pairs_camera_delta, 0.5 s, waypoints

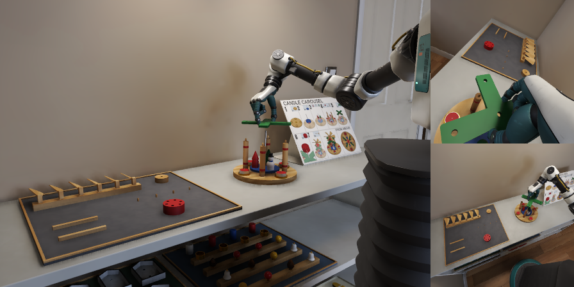R 187 -82 1282, 12 99 -1, -87 10 -49, 32, tips 15 14 124, 15 77 125, 6 46 63, -10 43 56, -22 42 51. Base. Camera 1205, 0 -98 -20

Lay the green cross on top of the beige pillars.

position x=-2 y=+19 z=+4 rotation rx=+0.4 ry=-0.1 rz=+0.6 grip=-15 thumb thumb_x=+1 thumb_y=+14 thumb_z=-2 index index_x=+1 index_y=-14 index_z=-2 middle middle_x=+0 middle_y=+0 middle_z=+0 ring ring_x=+0 ring_y=-1 ring_z=+0 little little_x=+0 little_y=+0 little_z=+0 | base forward=+0 left=+0 turn_left=+0.0
